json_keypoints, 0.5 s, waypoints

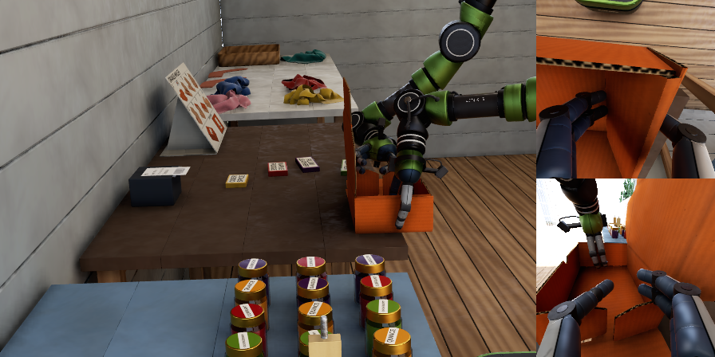R 486 -60 865, 25 96 -16, 96 -21 19, 32, tips 0 -25 145, 12 24 146, -12 24 147. L 455 153 809, 19 0 -98, 0 100 0, 43, tips 0 28 145, 12 -34 146, -12 -31 146. Base. Camera 656 1639 1326, 5 -96 -27, -100 -4 -5
{"right": {"points": [456.6, -174.3, 883.8, 461.2, -54.0, 860.1, 510.8, -65.1, 869.7], "thumb": [0.0, -24.8, 144.7], "index": [11.5, 23.8, 146.5], "middle": [-11.5, 24.2, 146.7]}, "left": {"points": [432.0, 153.1, 926.5, 454.7, 184.2, 808.5, 454.4, 120.8, 808.7], "thumb": [0.0, 27.8, 144.5], "index": [11.5, -33.8, 145.7], "middle": [-11.5, -31.5, 145.9]}, "base": [0.0, 0.0, 0.000]}

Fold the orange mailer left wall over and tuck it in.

{"right": {"points": [455.0, -173.4, 879.9, 458.9, -53.0, 856.2, 509.1, -64.1, 865.9], "thumb": [0.0, -25.9, 145.6], "index": [11.5, 24.0, 146.5], "middle": [-11.5, 22.4, 146.4]}, "left": {"points": [432.6, 154.2, 924.0, 455.2, 181.8, 807.5, 455.5, 139.5, 805.2], "thumb": [0.0, 16.5, 142.6], "index": [11.5, -22.4, 144.9], "middle": [-11.5, -20.4, 144.6]}}
